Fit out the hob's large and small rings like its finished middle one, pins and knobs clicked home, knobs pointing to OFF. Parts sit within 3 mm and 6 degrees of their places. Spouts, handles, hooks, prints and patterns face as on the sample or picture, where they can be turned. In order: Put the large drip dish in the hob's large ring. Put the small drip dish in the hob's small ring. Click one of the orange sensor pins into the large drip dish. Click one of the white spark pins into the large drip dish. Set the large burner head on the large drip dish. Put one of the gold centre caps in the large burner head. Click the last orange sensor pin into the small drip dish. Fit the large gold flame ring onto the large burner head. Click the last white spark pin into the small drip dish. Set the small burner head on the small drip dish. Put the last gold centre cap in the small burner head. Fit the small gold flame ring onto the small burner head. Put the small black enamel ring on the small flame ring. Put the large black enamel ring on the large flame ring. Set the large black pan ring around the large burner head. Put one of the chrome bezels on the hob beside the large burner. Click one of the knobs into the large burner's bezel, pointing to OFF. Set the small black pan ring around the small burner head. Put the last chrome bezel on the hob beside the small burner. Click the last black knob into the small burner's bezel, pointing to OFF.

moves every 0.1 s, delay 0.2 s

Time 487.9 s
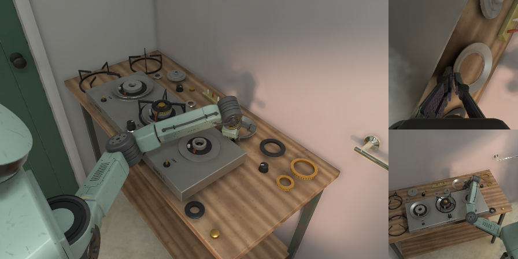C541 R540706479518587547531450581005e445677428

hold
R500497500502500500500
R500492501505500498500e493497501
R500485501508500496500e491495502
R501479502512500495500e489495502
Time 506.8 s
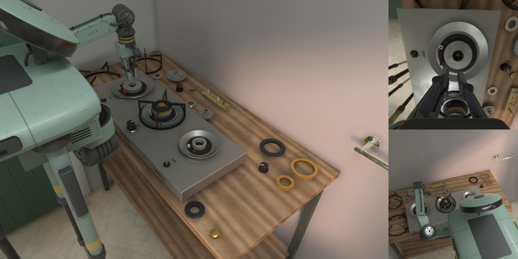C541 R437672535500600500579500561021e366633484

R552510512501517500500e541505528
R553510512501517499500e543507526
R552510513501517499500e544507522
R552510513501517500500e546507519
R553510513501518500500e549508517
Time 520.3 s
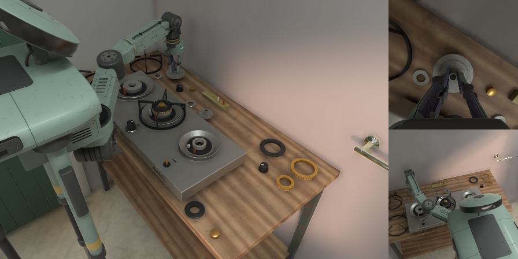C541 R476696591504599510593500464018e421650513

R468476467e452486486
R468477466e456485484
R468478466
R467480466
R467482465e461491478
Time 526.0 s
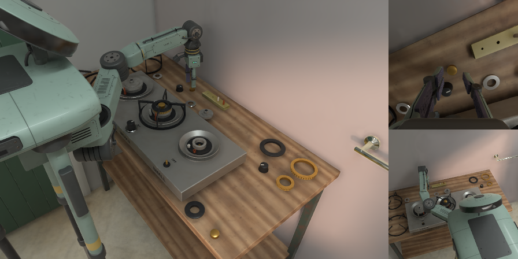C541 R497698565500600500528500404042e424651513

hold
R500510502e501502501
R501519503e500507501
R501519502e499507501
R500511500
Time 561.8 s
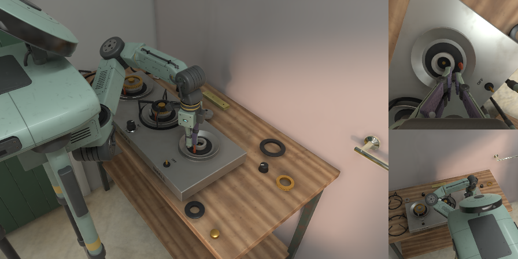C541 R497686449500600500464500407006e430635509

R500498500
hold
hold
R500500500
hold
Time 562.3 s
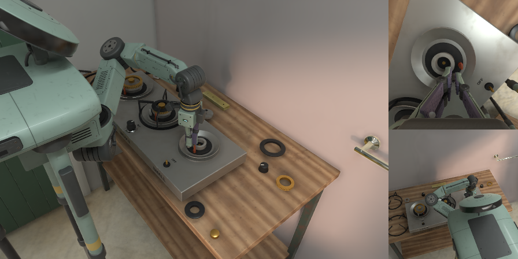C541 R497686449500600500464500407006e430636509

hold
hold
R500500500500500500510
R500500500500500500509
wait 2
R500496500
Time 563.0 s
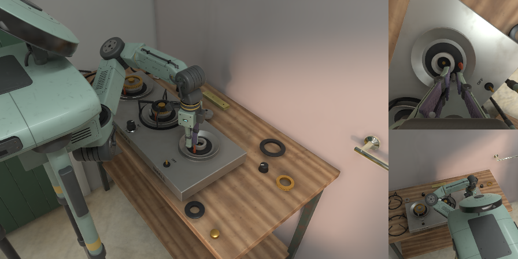C541 R497686449500600500464500407013e430636509

R500485500
R501472502
R503462508500498500500
R505464519500495500519e493488495
R509482536500492500500e487497499
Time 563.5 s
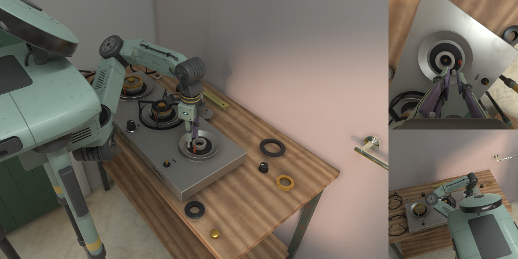C541 R497679450500600500464500407016e430634508

R511501548500489500500e485507503
R512511552500488500500e486512505
R512515552501488500500e489511504
R512516551501488500500e493511504
R513517552501488500500e495511504
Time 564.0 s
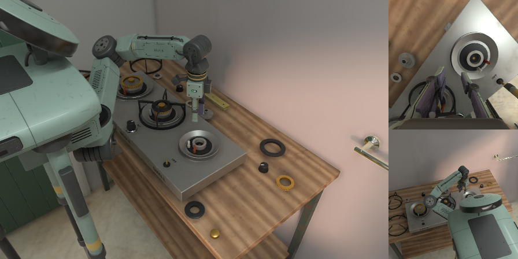C541 R503672472500600499482499402035e423634508

R513517553501488500500e499509503
R512517551501488500500e500509503
R512518550501488500500e503510503
R511520546501489499500e504510503
R509524536501492499500
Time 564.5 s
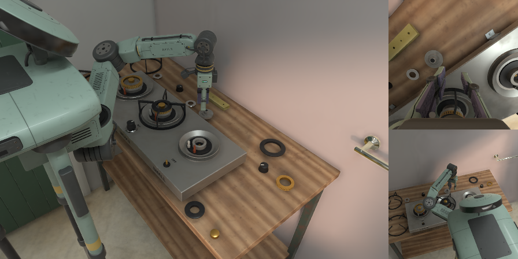C541 R509681500499600499504499400035e422640510

R506523523502495500500
R503518510
R501510502501499499500
R500505500
R500502500500500500500
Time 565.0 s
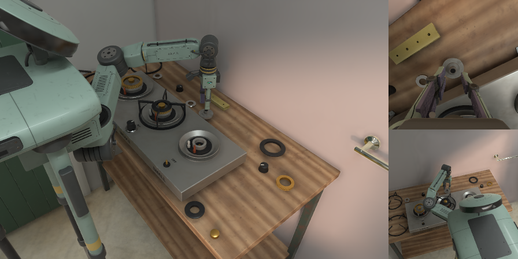C541 R513692514499600500515500401035e424645512

R500501500
hold
hold
R500510500
R500519500
R500518500
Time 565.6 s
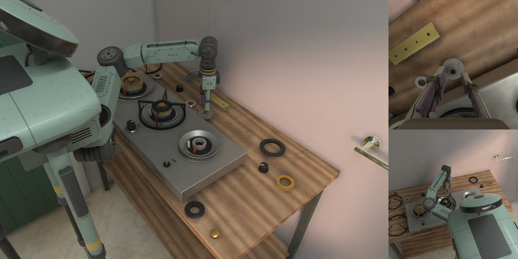C541 R513692514500600500515500401035e424646512

R501511500
R500505500
hold
R500500500
R500500500500500500493
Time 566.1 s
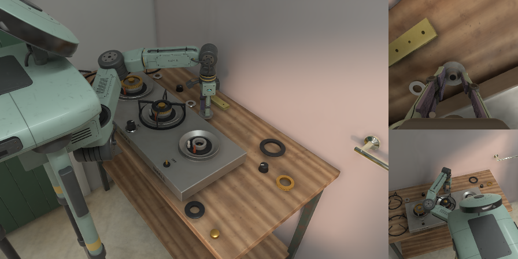C541 R513700514500600500515500401035e423650513

Re499495499
R500501500
hold
hold
R500500500500500500480
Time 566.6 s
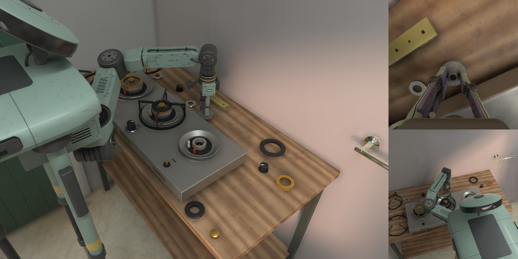C541 R513700514500600500515500401028e423649513

hold
hold
hold
hold
hold
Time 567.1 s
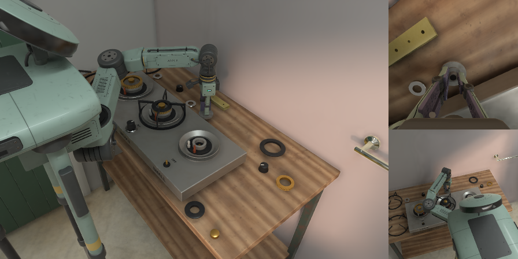C541 R513700514500600500515500401019e423649513

hold
hold
R500498500
R500488498
R500476495
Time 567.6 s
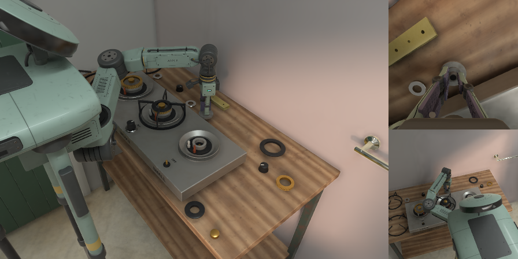C541 R513700514500600500515500401018e423649513

R498465486
R497460474e500477494
R495464462
R494473454
R493481449
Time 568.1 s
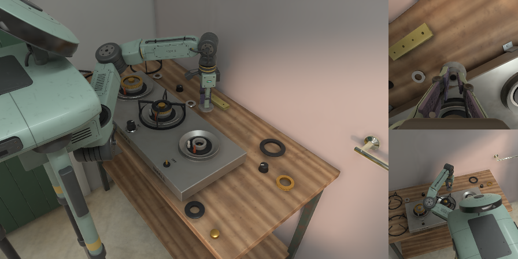C541 R512684505500600500515500401018e423642511

R493486446e503485495
R493488444e506483494
R493488445e509484493
R493489446e511484493
R493490446e514484492
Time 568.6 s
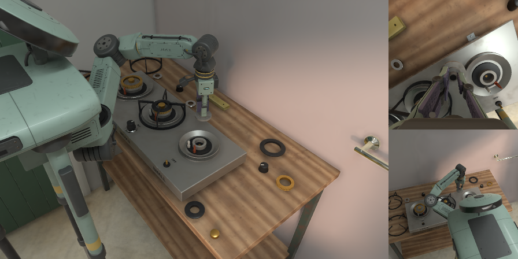C541 R508674477500600501515501401018e425633508

R495496454e516493496
R496504465e520508502
R498508481e514512504
R499509494e505508503
R500505499
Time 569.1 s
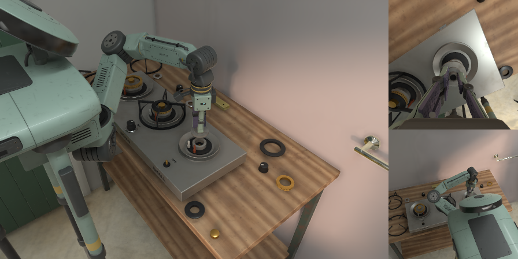C541 R505672453500600501515501401018e433628505

R500502500
hold
hold
R501500500
hold
R500500500
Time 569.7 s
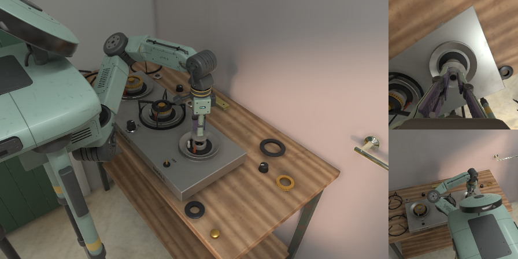C541 R505675452500600500515500401018e435630506

hold
R500503500
R500508500
R500511500
R500511500
R500511500
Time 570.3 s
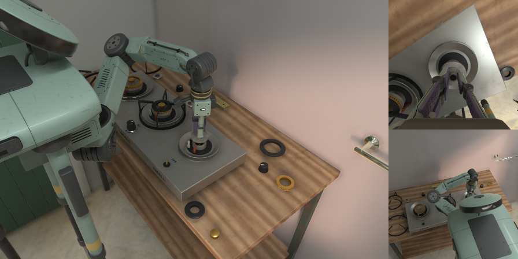C541 R505677452500600500515500401018e435631506

R500510500
R500507500
R500504500
R500501500
hold
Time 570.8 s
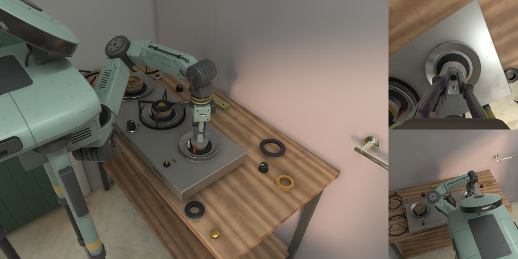C541 R505682452500600500515500401018e435634507

hold
R500500500500500500510
hold
hold
hold
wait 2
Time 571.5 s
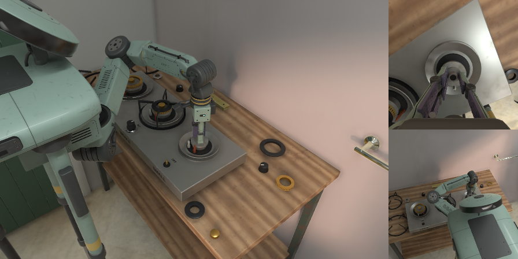C541 R505682452500600500515500401028e435634508

R500494499
R500484499
R502482488
R505487468
R507495453500500500514e537489487
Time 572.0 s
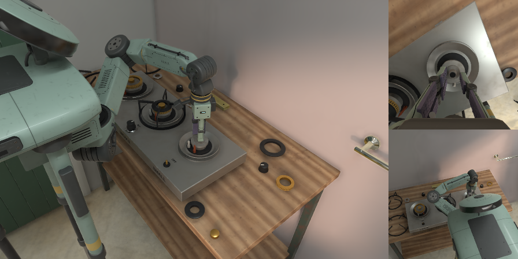C541 R505678451500600500515500401028e435633507

R507501449e548503488
R507504448e550505485
R507506448e551506481
R507506447e549502475
R508506449e548504472
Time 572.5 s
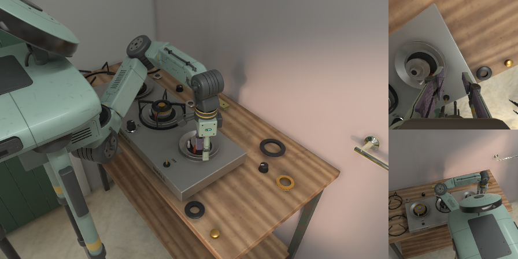C541 R509677429500600500515500401039e456630500

R508505449e547506468
R507505449e541500465
R507506448e540504462
R508507448e540510460
R508513452e533509461
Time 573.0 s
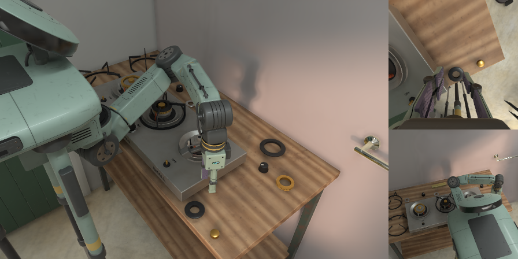C541 R513680397499600501515501401042e482631483

R506522456
R504530469
R503533486
R502529497
R500517501
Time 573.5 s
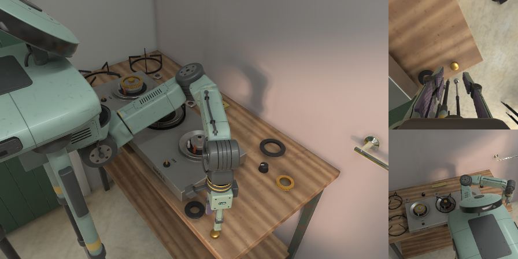C541 R516691375499600501515501401042e499635464

R500508501
hold
hold
hold
R500510500
R500519500e502506500
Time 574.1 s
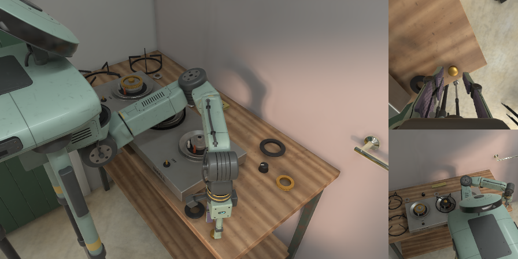C541 R517698374500600500515500401042e501640464

R500519500e501503500
R500511500e501503500
R500505500
hold
R500500500
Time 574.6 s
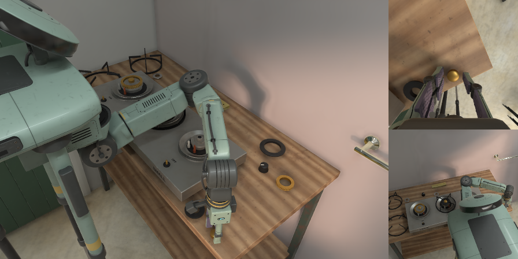C541 R517705374500600500515500401042e502642464

R500500500500500500493
hold
R500501500
hold
hold
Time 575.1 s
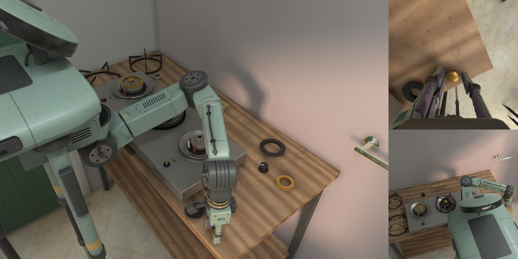C541 R517705374500600500515500401035e502642464

R500500500500500500478
hold
hold
hold
hold
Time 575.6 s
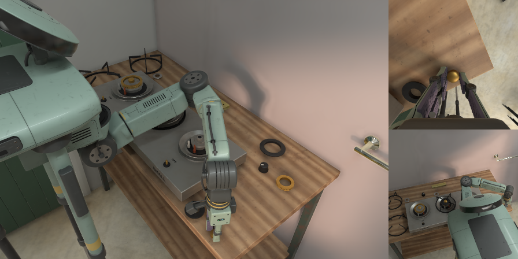C541 R517706374500600500515500401026e502642464

hold
hold
hold
R500498501
R500491503
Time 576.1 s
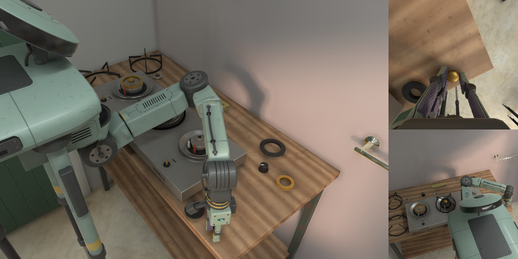C541 R517706374500600500515500401025e502642464

R499483507
R497479521
R494479536
R493480546
R493481547e468495538
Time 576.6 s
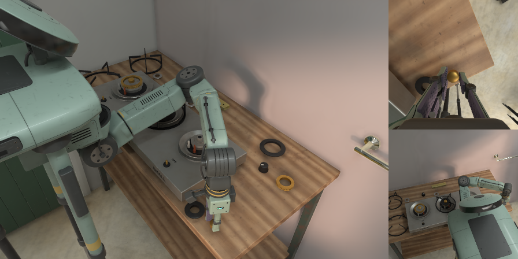C541 R516698381500600500515500401025e499640468

R493481547501500500500
R493481548
R493481548
R494481547
R494482547
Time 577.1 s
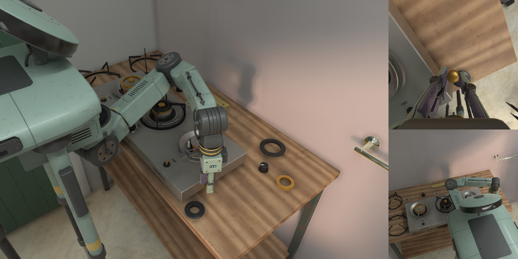C541 R512687407501600500515499401025e481639489

R493481548e457494523
R493481548e452486520
R493481547e458494516
R494482547e459495513
R494485546e458491509
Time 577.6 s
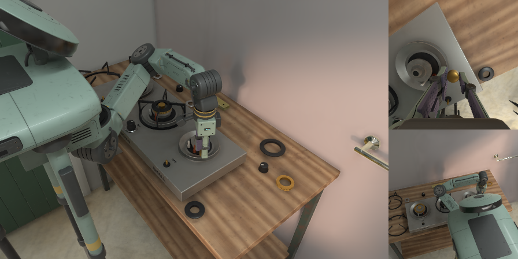C541 R508677433501600500515500401025e458638503

R495493536e469496507
R497503523e484505505
R499508512
R500507503
R500504500
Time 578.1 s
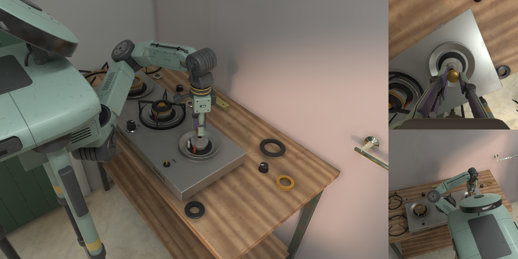C541 R505673452500600500516500401025e440638508

hold
hold
hold
hold
R500506499e496493498
R501512500e491488497
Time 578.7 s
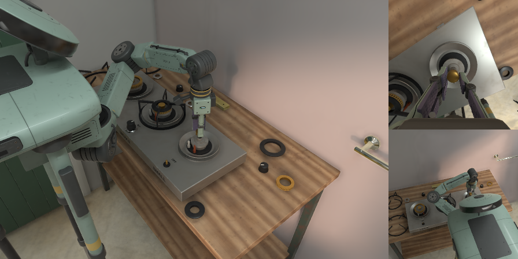C541 R505675452500600500515500401025e439639509

R500513500e493494499
R500511500e497501501
R500506500
hold
hold
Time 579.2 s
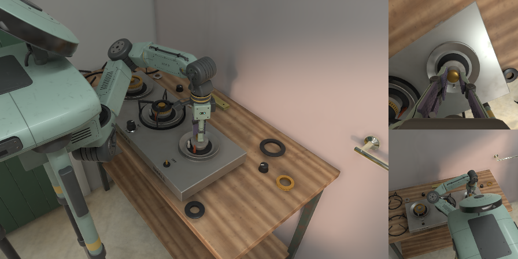C541 R505680452500600500515500401025e437637508

hold
R500500500500500500511
hold
hold
hold
R501495500
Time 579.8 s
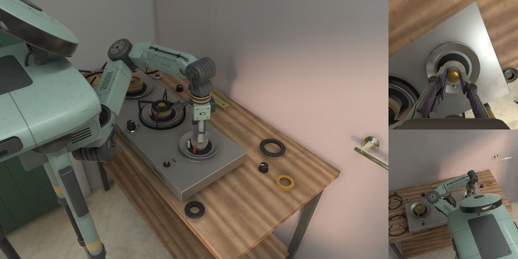C541 R505680452500600500515500401032e437637509

R503485499
R514482494
R532488487
R545496482500500501540e544487483
R550501480
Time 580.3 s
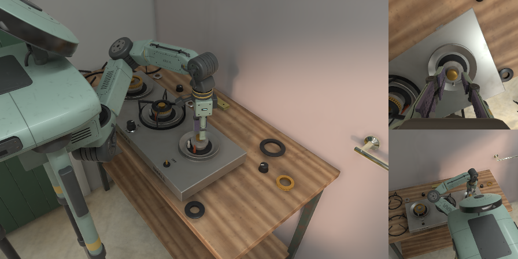C541 R508675451501600500515500401036e440635507

R549504480
R550506480
R551506480
R550506480e540501473
R550506481e538501471
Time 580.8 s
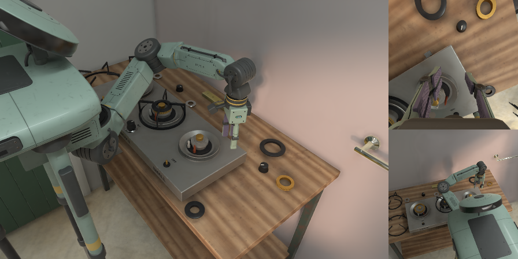C541 R534675441499600500516500401056e465631496

R550506481e538505469
R551507480e538508466
R549509481e535509464
R545516482e530512466
R539528485e526519472
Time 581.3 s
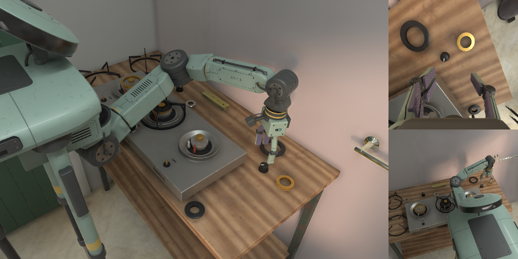C541 R562679430499600500515500401076e488634479

R526537490e516520485
R512539496
R503530500
R500518501
R500509500
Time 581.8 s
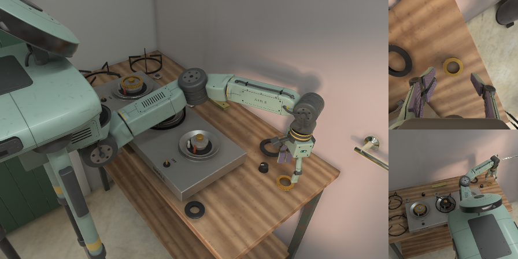C541 R579694424499600500515500401076e500643467

R500504500
hold
hold
hold
R499510500
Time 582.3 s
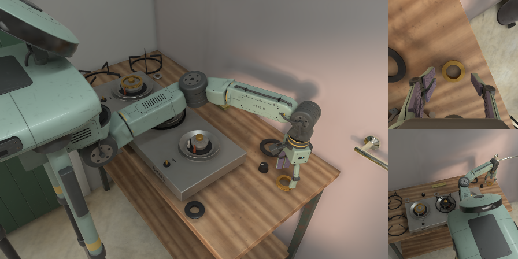C541 R579699424500600500516500401076e500645468

R499519499
R500519500
R500511500e500502501
R500505500
hold
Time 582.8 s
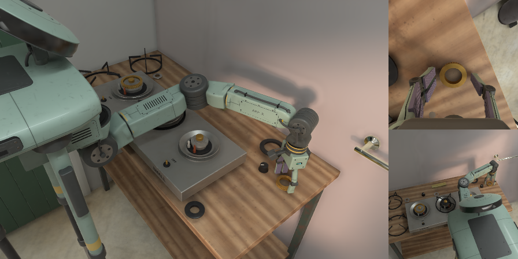C541 R578706424500600500515500401076e501649469

hold
R500500500500500500493
hold
R500501500
hold
hold
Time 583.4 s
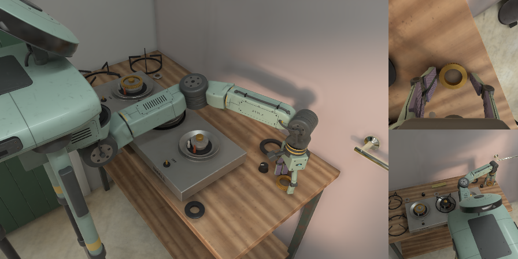C541 R578706424500600500515500401070e500648469

R500500500500500500478
hold
hold
hold
hold
